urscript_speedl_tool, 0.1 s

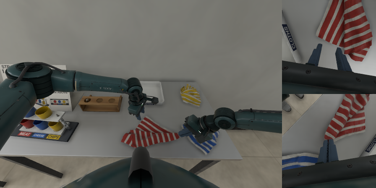R 202 502 250, -45 88 16, -75 -47 46, 2. L -1 479 348, 13 99 7, -42 12 -90, 36. Base. Head 0 43. Camera 577, 0 68 73, 100 0 0

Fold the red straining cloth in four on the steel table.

speedl(in_tool([0.000, 0.000, 0.000, 0.00, 0.00, 0.00]), a=5) # right
rq_move(246) # right
speedl(in_tool([-0.001, -0.090, 0.085, -0.23, -0.11, 0.35]), a=5) # left
rq_move(170) # left
set_base([0.000, 0.000, 0.00])
set_head([0.00, 0.00])
